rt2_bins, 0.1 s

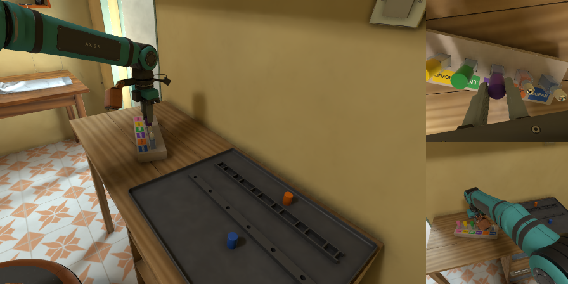R 686 155 880, 0 0 -100, 2 -100 0, 23. Camera 289 -605 1278, 60 61 -51, 73 -68 5

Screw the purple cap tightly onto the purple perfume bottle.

0 128 128 128 128 128 87 212
